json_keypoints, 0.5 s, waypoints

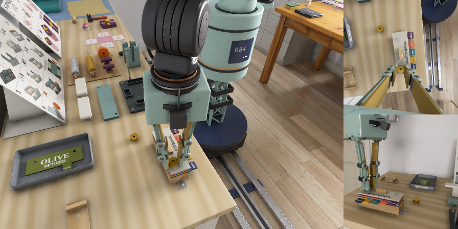R 617 -559 84, 0 0 -100, 27 96 0, 25. Camera 933 -697 552, -68 28 -68, 38 93 1
{"arm": {"points": [616.9, -558.5, 204.1, 610.6, -580.2, 84.2, 622.9, -537.1, 84.1]}}

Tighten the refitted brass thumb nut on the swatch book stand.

{"arm": {"points": [616.9, -558.6, 204.2, 601.0, -584.2, 84.3, 632.4, -533.2, 84.2]}}
